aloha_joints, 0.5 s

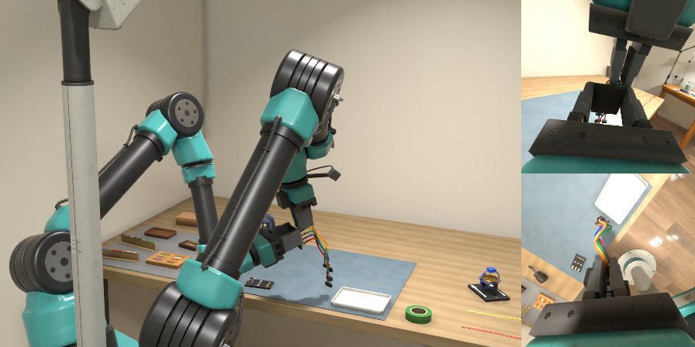R joints -23 35 98 139 -51 73, 569 -13 216, 25 -12 -96, -43 -90 0, 9. L joints -4 52 132 154 102 -20, 554 10 182, 86 -41 30, -43 -90 0, 44. Camera -665 -972 739, 72 64 -25, 67 -74 1
[-0.063, 0.915, 2.304, 2.682, 1.783, -0.355, 0.47, -0.401, 0.607, 1.716, 2.432, -0.885, 1.278, 0.09]

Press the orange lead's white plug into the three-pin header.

[-0.064, 0.915, 2.303, 2.683, 1.782, -0.355, 0.36, -0.401, 0.607, 1.716, 2.432, -0.884, 1.279, 0.25]
